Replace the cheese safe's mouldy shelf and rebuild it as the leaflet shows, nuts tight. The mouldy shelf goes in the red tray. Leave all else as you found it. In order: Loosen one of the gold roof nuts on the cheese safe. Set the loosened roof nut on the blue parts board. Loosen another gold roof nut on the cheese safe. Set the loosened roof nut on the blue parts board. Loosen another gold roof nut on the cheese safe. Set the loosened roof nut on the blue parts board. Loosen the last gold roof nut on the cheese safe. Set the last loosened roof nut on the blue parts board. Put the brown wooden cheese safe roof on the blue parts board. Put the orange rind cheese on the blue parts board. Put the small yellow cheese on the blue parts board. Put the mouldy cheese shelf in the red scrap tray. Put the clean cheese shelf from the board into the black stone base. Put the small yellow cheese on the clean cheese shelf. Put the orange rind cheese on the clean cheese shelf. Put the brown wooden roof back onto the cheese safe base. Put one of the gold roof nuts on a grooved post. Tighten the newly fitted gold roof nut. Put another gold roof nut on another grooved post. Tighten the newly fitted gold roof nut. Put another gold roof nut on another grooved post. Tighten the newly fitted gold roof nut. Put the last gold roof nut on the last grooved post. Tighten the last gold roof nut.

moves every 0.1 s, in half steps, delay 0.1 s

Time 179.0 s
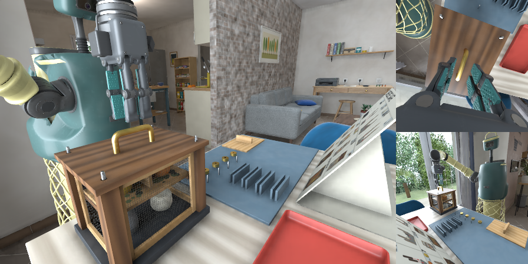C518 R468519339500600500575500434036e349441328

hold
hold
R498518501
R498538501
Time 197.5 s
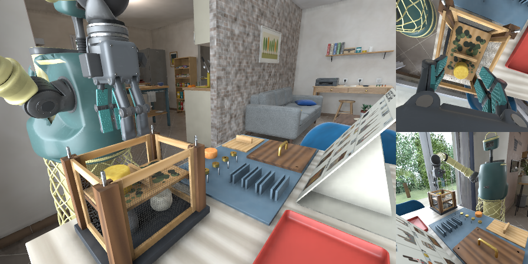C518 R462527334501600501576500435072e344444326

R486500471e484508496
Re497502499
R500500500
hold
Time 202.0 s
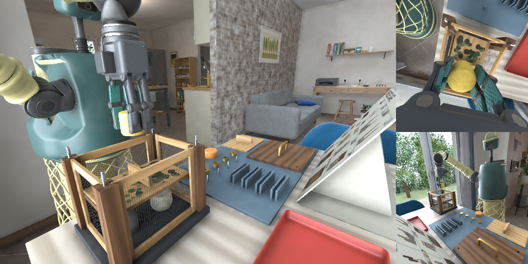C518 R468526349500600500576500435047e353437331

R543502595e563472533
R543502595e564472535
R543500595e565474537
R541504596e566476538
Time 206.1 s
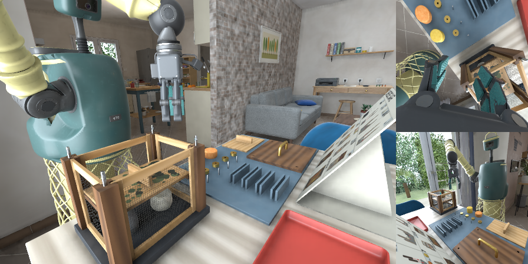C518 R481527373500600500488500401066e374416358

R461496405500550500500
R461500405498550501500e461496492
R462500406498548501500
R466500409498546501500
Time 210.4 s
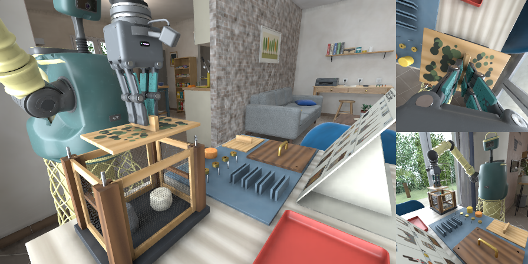C518 R480521334500600500434500425009e370417355

R597500461e587532492
R595498461e587536494
R597500460e588540496
R599502459e589544495
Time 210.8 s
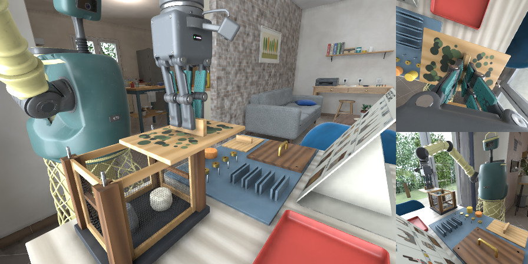C518 R501521325499600501434500425009e390425353

R599506459e590550497
R595516461
R592530463
R584548466
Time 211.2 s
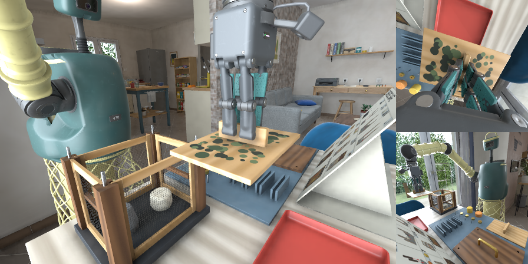C518 R521524316499600501434500425009e410438353

R576564468
R566576471
R558584476e560580491
R554588478
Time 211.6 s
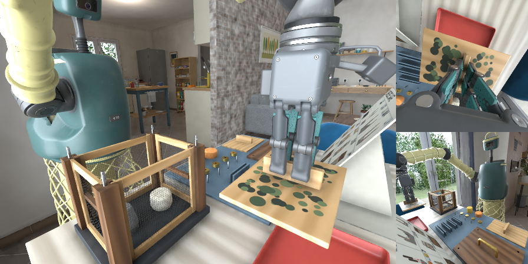C518 R536540309499600500434500425009e427455352

R552588477499502498500
R549588481
R543586482
R526574490
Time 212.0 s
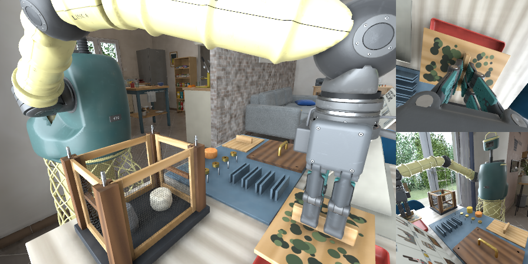C518 R547560305499600501434500425009e439475352

R510556497
R502528499
hold
hold
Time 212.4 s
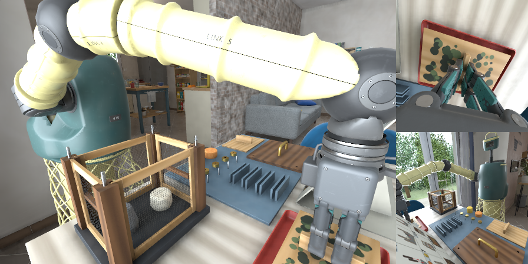C518 R548568304500600500434500425009e441479352

hold
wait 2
R492514502
R486530503
R489534501
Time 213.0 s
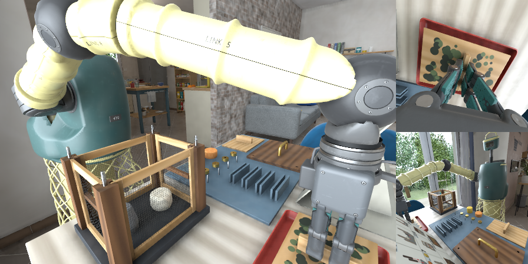C518 R546571305500600500434500425009e441479351

R498528501
R499524503
R499518503
R500506500
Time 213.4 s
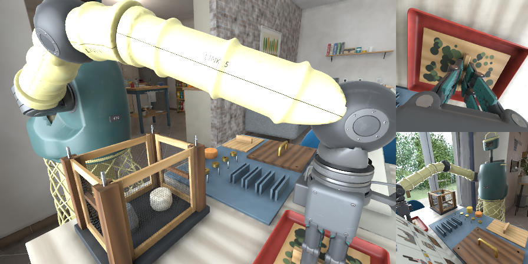C518 R546576305500600500434500425009e441481351

hold
hold
R500504500500500500530
hold
hold
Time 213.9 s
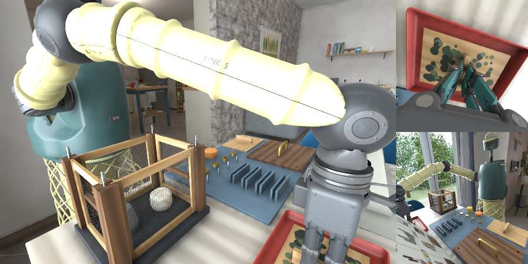C518 R546577305500600500434500425011e441481351

R501498502
hold
hold
R500484500
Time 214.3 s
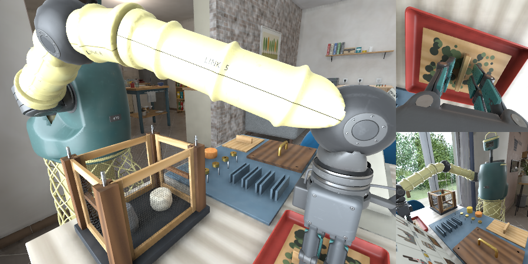C518 R546577305500600500434500425040e441481351

R498456501e488480495
R495430512
R492418530
R489428557
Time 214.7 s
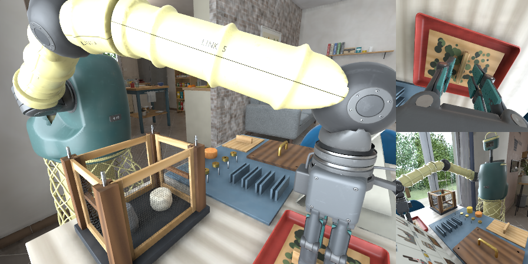C518 R545566306500600500434500425040e438473352

R482456582
R477480596
R475494602
R476498603
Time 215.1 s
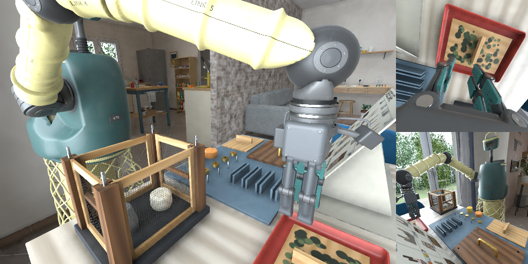C518 R542558322500600499434500425040e434460355

R476498603e483450526
R476498603
R475498602
R478498602
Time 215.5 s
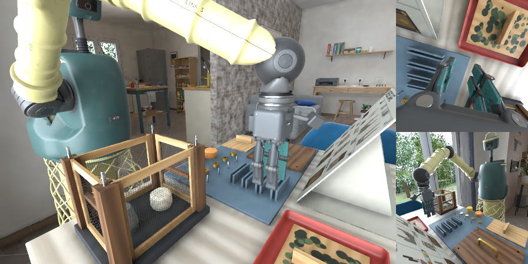C518 R537558347500600499434500425040e429444365

R482498602
R488500604e503470542
R497500603e508478542
R505500605e516484548
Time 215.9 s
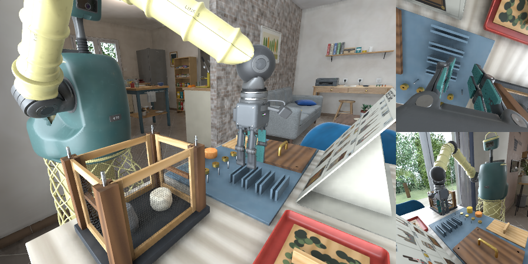C518 R534557370500600500434500425040e430437375

R513500603e523488552
R520500604e526494554
R524500602e530498557
R525500601e528502558
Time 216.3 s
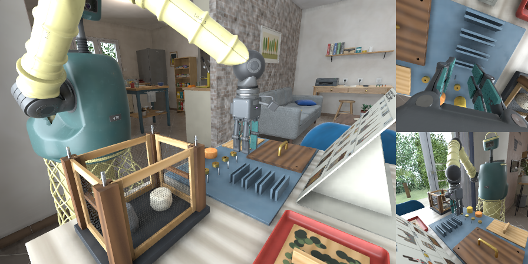C518 R537557392500600500434500425040e436435387

R526500602e528504558
R526502602e529506559
R525500601e529506559
R525502601e528510560
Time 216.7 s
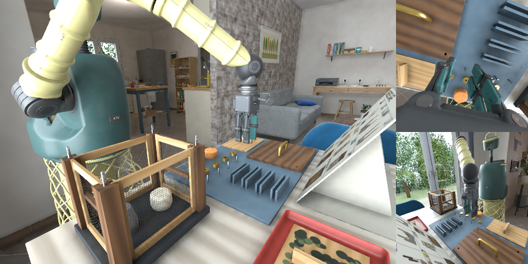C518 R543557415500600500434500425040e442436401

R525500601e527512559
R525500601e525514560
R526500602e526516561
R525502601e526520557
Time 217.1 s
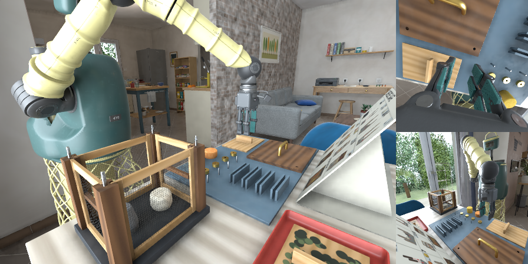C518 R549557437500600500434500425040e448440414

R526500598e528528537
R521510578e527534515
R512530546e525538495
R505532520e517530486
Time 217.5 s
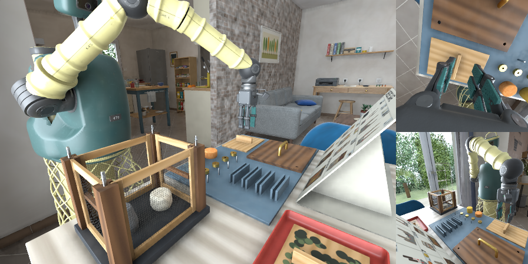C518 R554559456500600500434500425040e454447419

Re507514489
hold
R498500501
hold
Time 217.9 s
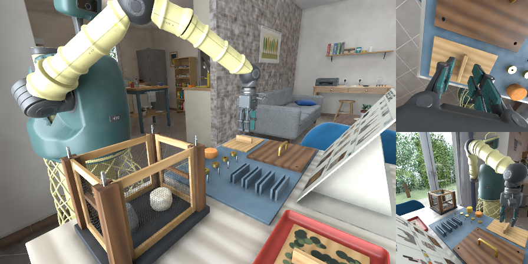C518 R555562457500600500434500425040e455449418

hold
hold
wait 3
R499500498
hold
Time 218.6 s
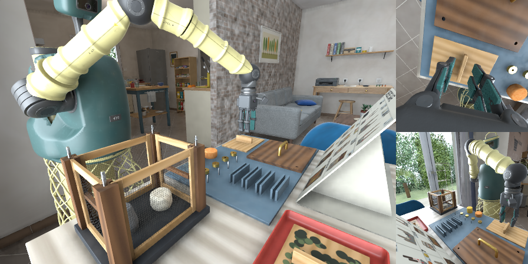C518 R555563457500600500434500425040e455449418

hold
hold
R491514505
R486530508
R488542507
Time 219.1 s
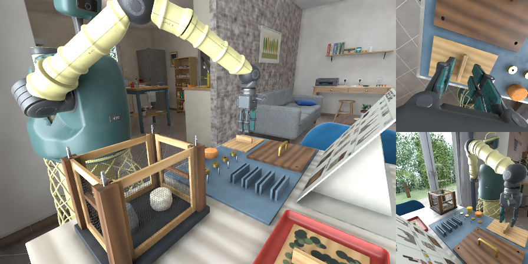C518 R554564457500600500434500425040e455449418

R493544504e514522488
R497536502e514528476
R500526500e510522481
R500516500e506514490
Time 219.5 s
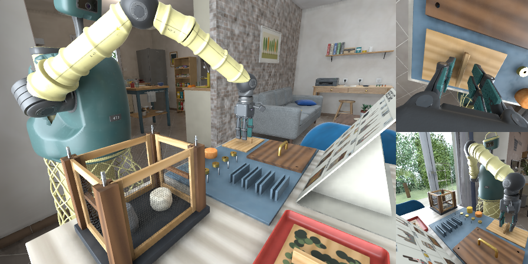C518 R552573458500600500434500425040e458454415

R500506500
hold
hold
R500500500
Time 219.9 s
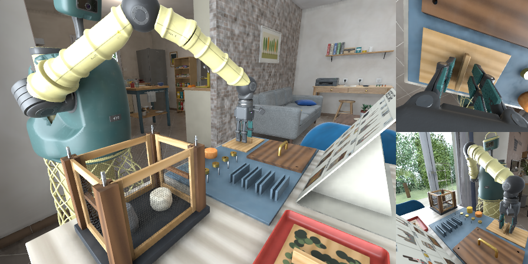C518 R552575458500600500434500425040e459455415

hold
R500500500500500500460
hold
hold
hold
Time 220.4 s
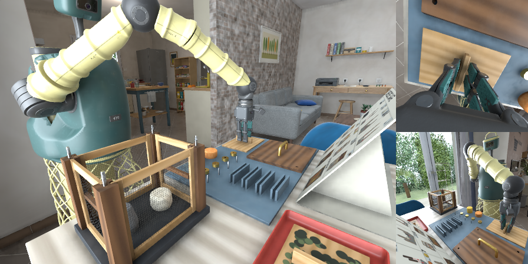C518 R552575458500600500434500425009e459455415

hold
hold
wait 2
R500472500
R498440497
